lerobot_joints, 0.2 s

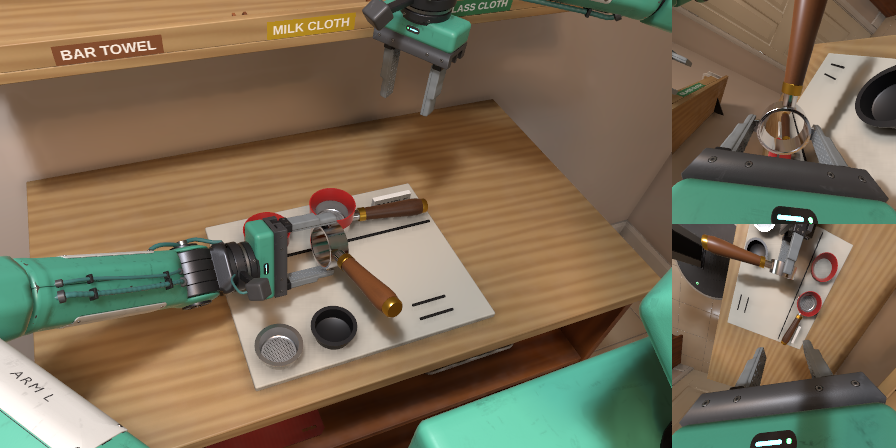R joints 115 25 -98 86 -67 94 118, 609 -90 312, -2 2 -100, 85 53 -1, 55. L joints 95 41 -130 103 45 37 139, 554 38 102, 7 -99 -12, -31 9 -95, 81. Torso joints 556. Base. Camera 43 282 759, 61 -31 -73, -37 -93 8
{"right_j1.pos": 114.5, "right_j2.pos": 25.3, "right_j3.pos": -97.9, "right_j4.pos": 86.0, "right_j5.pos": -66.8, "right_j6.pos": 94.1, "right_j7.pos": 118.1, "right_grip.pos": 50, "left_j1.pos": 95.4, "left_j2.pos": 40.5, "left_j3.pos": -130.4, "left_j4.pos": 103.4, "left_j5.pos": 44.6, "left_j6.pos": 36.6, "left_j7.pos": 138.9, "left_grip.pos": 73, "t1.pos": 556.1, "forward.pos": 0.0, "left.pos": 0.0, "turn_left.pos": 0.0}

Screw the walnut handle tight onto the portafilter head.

{"right_j1.pos": 114.8, "right_j2.pos": 25.1, "right_j3.pos": -97.7, "right_j4.pos": 85.7, "right_j5.pos": -66.5, "right_j6.pos": 94.5, "right_j7.pos": 118.1, "right_grip.pos": 50, "left_j1.pos": 94.7, "left_j2.pos": 43.0, "left_j3.pos": -123.7, "left_j4.pos": 110.8, "left_j5.pos": 46.7, "left_j6.pos": 13.7, "left_j7.pos": 126.3, "left_grip.pos": 64, "t1.pos": 552.6, "forward.pos": 0.0, "left.pos": 0.0, "turn_left.pos": 0.0}
